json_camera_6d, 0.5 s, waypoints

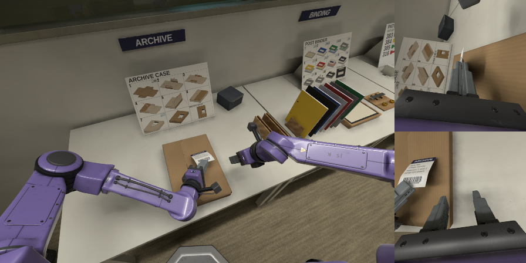R 162 103 666, -30 28 91, 88 -28 37, 47. L 28 128 676, 34 -46 82, 14 89 44, 0. Base. Head -2 50. Camera 716, 0 -64 -77
{"right": {"position": [0.162, 0.103, 0.666], "rotation": [-0.358, -0.919, 0.164, 0.885, -0.278, 0.374], "gripper": 0.047}, "left": {"position": [0.028, 0.128, 0.676], "rotation": [0.930, 0.036, -0.367, 0.140, 0.887, 0.440], "gripper": 0.000}, "base": [0.000, 0.000, 0.000], "head": [-0.042, 0.879]}

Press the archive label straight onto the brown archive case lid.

{"right": {"position": [0.117, 0.069, 0.690], "rotation": [-0.657, -0.754, -0.011, 0.625, -0.553, 0.551], "gripper": 0.032}, "left": {"position": [0.033, 0.155, 0.693], "rotation": [0.916, 0.022, -0.401, 0.146, 0.912, 0.382], "gripper": 0.000}, "base": [0.000, 0.000, 0.000], "head": [-0.042, 0.878]}
